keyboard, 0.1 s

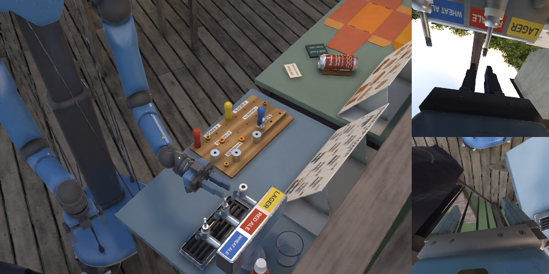R -425 1192 637, 0 100 0, 84 0 54, 94. L 16 1031 678, 78 -5 -62, 62 0 78, 22. Base. Camera 1341, -3 76 65, 100 4 0

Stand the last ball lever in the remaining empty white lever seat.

L> d1 r2 w3
